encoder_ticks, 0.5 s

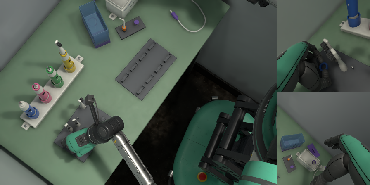R joints 66 27 -21 96 34 -109 22, 575 -223 354, 0 0 -100, 100 0 0, 96, tips 15 -12 123, 21 106 124, 4 106 125, -13 107 122, -28 104 102. L joints 37 32 -39 88 6 -82 88, 590 260 26, 17 -9 -98, -62 -79 -3, 9, tips 17 -29 107, 18 -62 108, 7 -44 70, -10 -40 63, -21 -40 57. Torso joints 285. Base. Camera 344 348 1309, 9 -24 -97, -91 -42 2
2800,2355,1813,3140,2438,809,2302,96,15,-12,123,21,106,124,4,106,125,-13,107,122,-28,104,102,2467,2411,1600,3051,2113,1116,3047,9,17,-29,107,18,-62,108,7,-44,70,-10,-40,63,-21,-40,57,285,0,0,2048

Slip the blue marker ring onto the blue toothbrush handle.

2800,2355,1813,3139,2438,810,2302,96,15,-12,123,21,106,124,4,106,125,-13,107,122,-28,104,102,2562,2436,1648,3082,2223,1076,2874,7,17,-31,106,18,-60,107,7,-44,69,-10,-41,61,-21,-39,56,285,0,0,2048
